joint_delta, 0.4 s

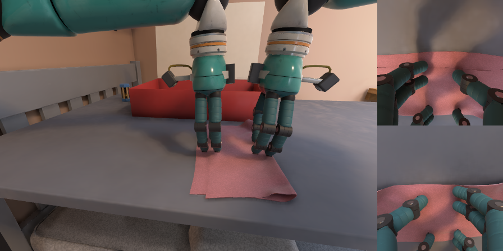R joints 102 54 -77 103 -88 79 72, 482 -82 823, -5 10 -99, -100 1 5, 34, tips 0 -26 146, 12 25 147, -12 25 147. L joints 95 38 -63 95 -98 91 70, 481 8 822, -6 -9 -99, 99 -9 -5, 34, tips 0 26 146, 12 -25 147, -12 -25 147. Torso joints 400. Base. Head 8 22. Camera 190 13 965, 92 13 -37, 14 -99 0

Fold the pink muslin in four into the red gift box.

R494496494501489496504501t500499500i500500500m500500500 L495497495499492495502501t500500500i500500500m500500500
